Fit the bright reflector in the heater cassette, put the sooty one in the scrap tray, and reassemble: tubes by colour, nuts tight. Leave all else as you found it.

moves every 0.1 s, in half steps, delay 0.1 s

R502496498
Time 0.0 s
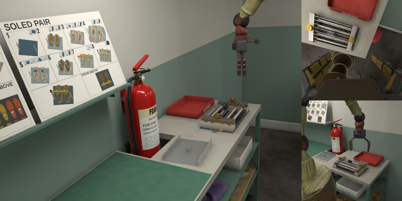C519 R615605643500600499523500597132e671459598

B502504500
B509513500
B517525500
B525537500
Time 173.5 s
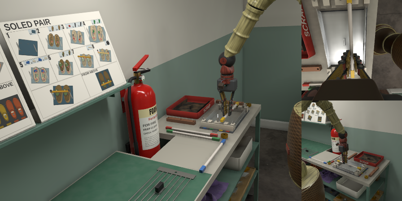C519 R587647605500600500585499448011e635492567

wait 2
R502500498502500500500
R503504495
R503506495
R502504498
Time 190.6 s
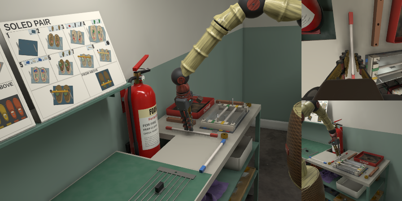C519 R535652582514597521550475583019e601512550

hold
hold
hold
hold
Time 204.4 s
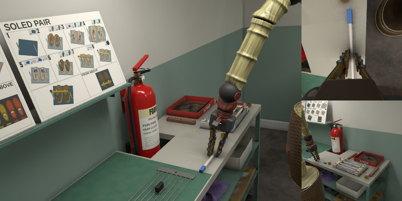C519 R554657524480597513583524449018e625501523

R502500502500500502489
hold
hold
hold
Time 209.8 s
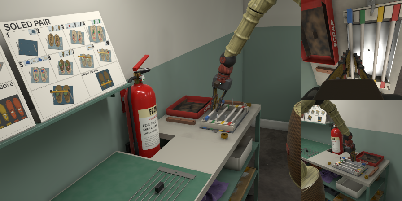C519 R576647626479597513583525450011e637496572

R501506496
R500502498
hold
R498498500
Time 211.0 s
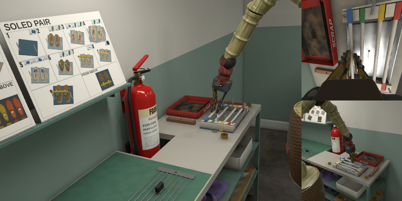C519 R576649626479597513583525450011e636498573

R504506497505500509500
R506506497505500507500
R502506500
R502506498
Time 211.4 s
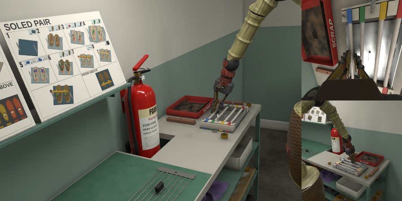C519 R576651625474595516581531451011e638499572

R502504498
hold
hold
R502500498500500500510
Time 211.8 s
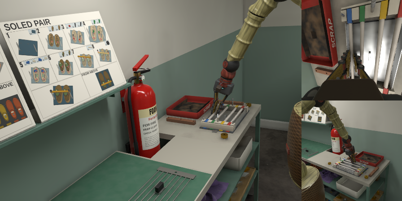C519 R576652625474595516581531450011e637500573

R502500498500500500507
hold
hold
hold
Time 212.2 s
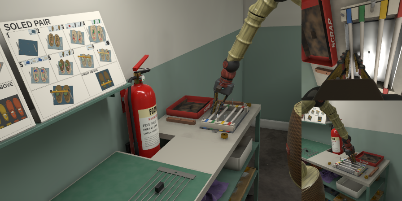C519 R576652625474595516581531450018e637500573

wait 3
R504482497
R508464497500498498520
R513448506500494498500
R519448519498484498500
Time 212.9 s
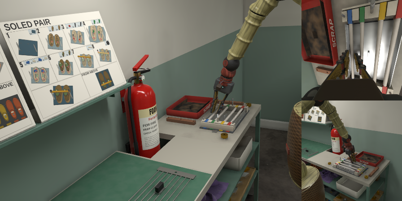C519 R577649625474595516582530451018e639498571

R534460550497462492500
R547478576496438486500
R554492591496422484500
R554498591497414482500
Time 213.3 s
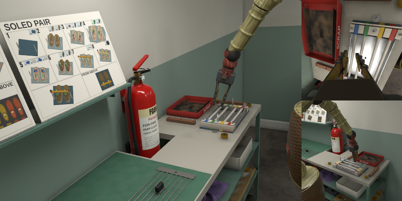C519 R583641634476597508593525473031e644496575

R555500587503412481500
R555500583506412483500
R555498585508412483500
R555502589512414484500
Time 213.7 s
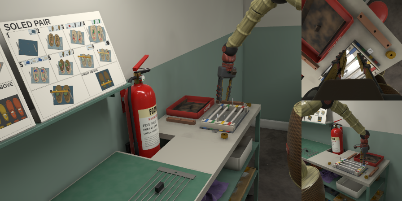C519 R595642655488599494591513540038e644505592

R555514589514418486500
R551526584512428488500
R537534559509452493500
R519536532506476497500
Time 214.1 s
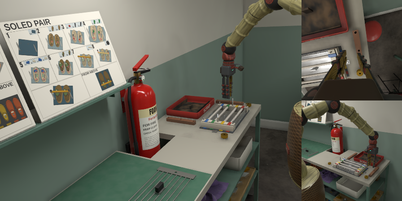C519 R605645671498600497561503579038e644510600

R507522509
R502506500504498499500
hold
hold
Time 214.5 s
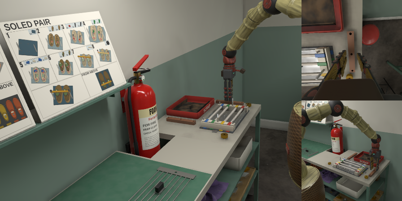C519 R608651676500600499552501585038e644514603

R500510498
R500524498
R501528496
R500520498502498500500
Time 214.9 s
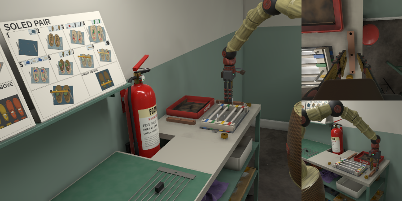C519 R607653676500600500552500585038e644516604

R502508498
R501500496
hold
R502496498500500500462
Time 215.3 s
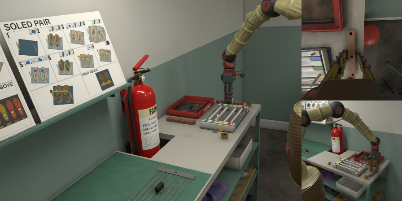C519 R607657676500600500552499586038e643517604

hold
hold
hold
hold
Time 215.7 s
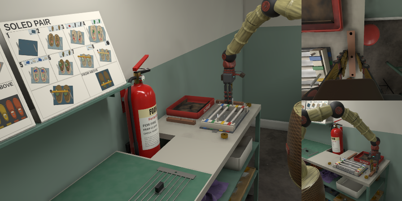C519 R607657676500600500552500586029e643517604

hold
hold
hold
hold
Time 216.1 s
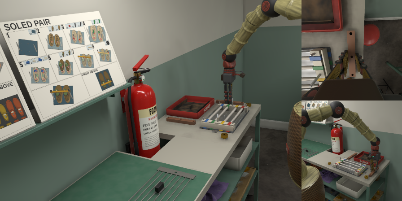C519 R607657676500600500552500586023e643517604

hold
R502482498
R502466498
R502454498
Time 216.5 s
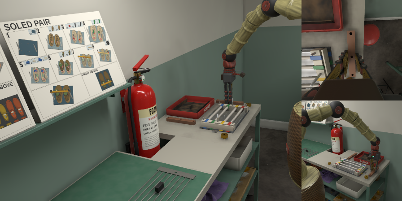C519 R607655676500600500552500586023e643517604

R501450494
R499442476
R495430452
R492430420
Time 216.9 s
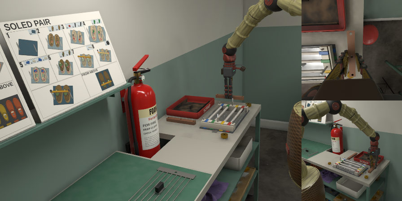C519 R607645673500600501552499586023e645511600

R491436396
R492450388
R491464398
R494490428
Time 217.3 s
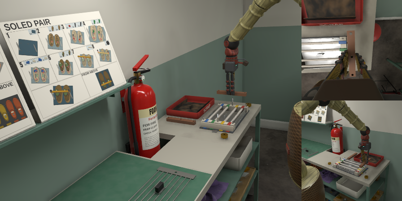C519 R605633653500600502552498586023e647498585

R496512458
R499514482
R501504494
hold
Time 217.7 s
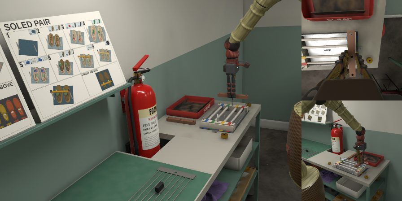C519 R604635645501600500552499586023e647496580

hold
hold
hold
R500498498
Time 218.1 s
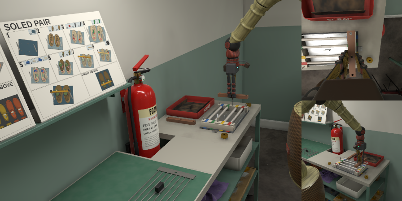C519 R604635645500600500552499586023e648495579

R502502498
R502504498
R502506498
R502504498
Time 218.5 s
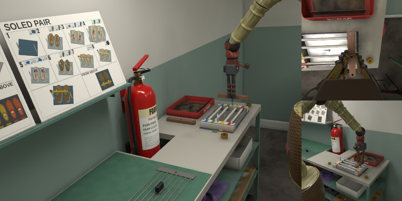C519 R604636645501600500552499586023e647496580

R502506498
R502506498
R502508498
R502506498
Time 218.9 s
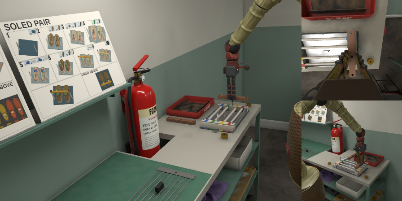C519 R604638645501600500552499586023e647497581

R502506498
R502506498
R502506498
R502506498
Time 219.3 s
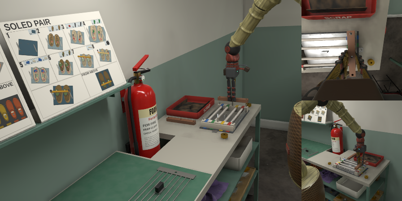C519 R604641645501600500552499586023e646498582

R502506498
R502506498
R502496498
hold
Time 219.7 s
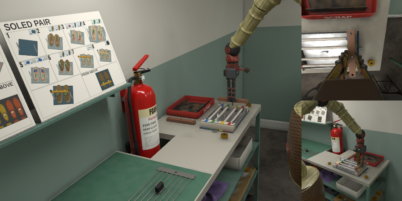C519 R604642645500600501552499586023e646499582

hold
hold
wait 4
R502496500
R500496500
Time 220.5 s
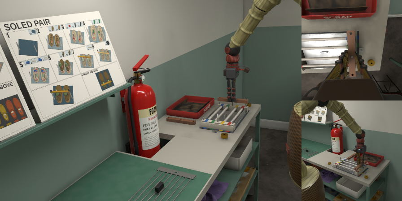C519 R604642645500600500552499586023e646498582

hold
R498496498
R499496496
R501496496
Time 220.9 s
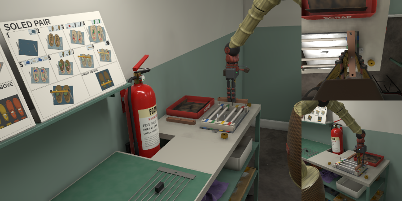C519 R604642645501600500552499586023e646499582

R503496495
R503496495
hold
R504496497
R504496499
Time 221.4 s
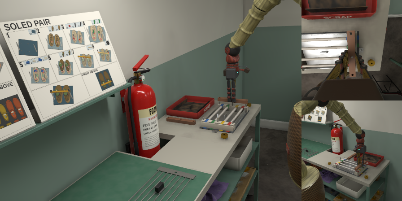C519 R604642645500600501552499586023e646499582

hold
R502498498
R500502498
R500506498
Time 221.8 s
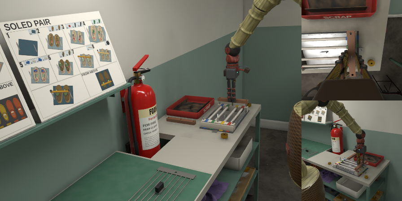C519 R604642645500600500552500586023e646499582

R500508498
R502508498
R502506498
R502506498
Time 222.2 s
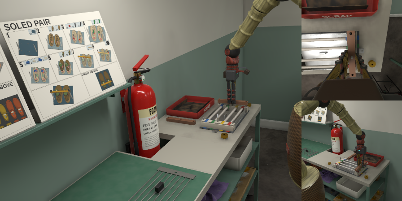C519 R604644645501600500552500586023e645500583

R502506498
R502508498
R502506498
R502504498
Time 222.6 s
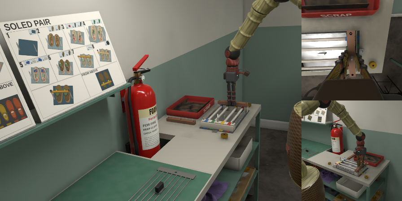C519 R604647645501600500552499586023e644501584

hold
hold
R502498498502502500514
hold
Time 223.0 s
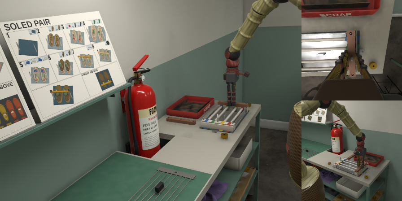C519 R604648645501600500552499586023e644502585

hold
hold
hold
hold
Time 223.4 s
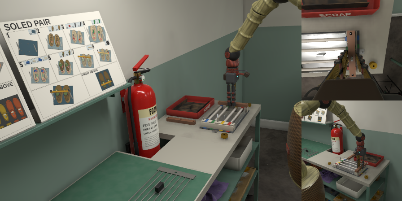C519 R604648645501600501552499585031e644502585

hold
hold
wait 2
R502478498
R499458496
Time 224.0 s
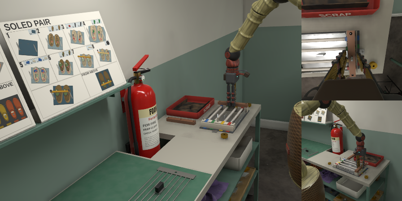C519 R604647645501600501552499585037e644501584

R491440495
R478438489
R443450480
R409468469
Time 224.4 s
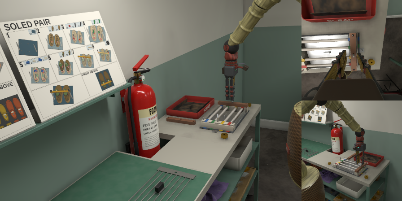C519 R601637644500600501552499585037e646497580

R387492462498500500500
R381506461
R381516459
R381516459
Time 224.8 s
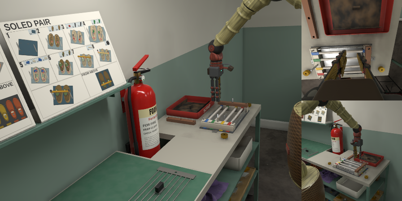C519 R578636637501600501552499585037e636499578

R381518459
R381520459
R379520461
R381520461
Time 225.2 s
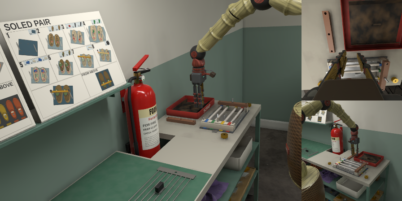C519 R553640629502600501552499585037e621507577

R385524462
R396530465
R428536474499500504500
R460536486
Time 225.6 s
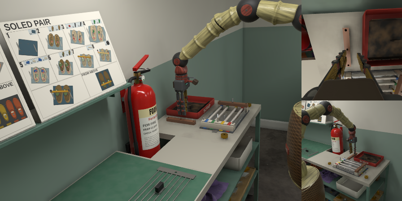C519 R530647622502600501552499585038e607518576

R489522496
hold
R502496500
hold
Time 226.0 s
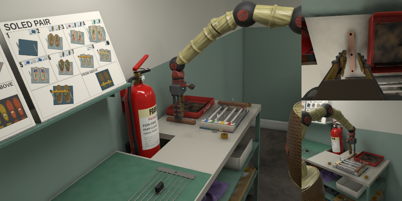C519 R527651621500600500552500585037e603522576

R502500498
R502512498
R504524497
R504528497
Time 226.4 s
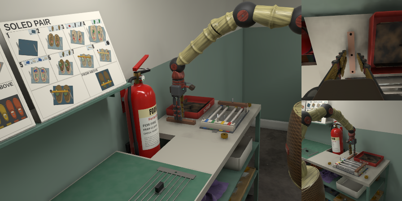C519 R527653621500600500552500585038e603523576

R502520498
R502510498
hold
hold
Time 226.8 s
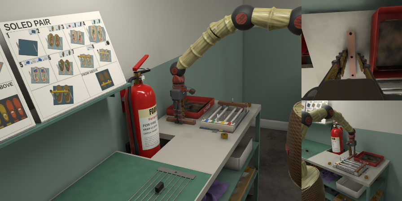C519 R527657621500600500553500585037e601526577

R502494498500500500462
hold
hold
hold
hold
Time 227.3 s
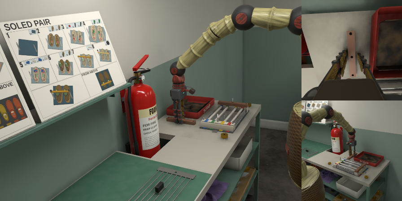C519 R527657620500600500553500585037e601526577

hold
hold
hold
hold
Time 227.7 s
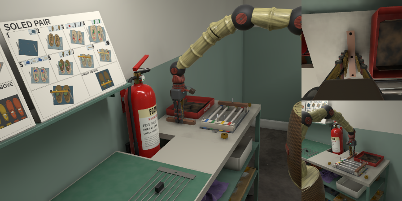C519 R527657620500600500553500585024e601526577

hold
hold
hold
R502482500
R506462497
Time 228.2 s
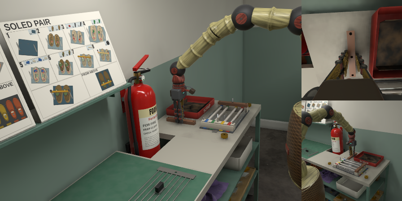C519 R527656620500600500552500585023e602525577

R515436490
R533420477
R559416461
R581424448
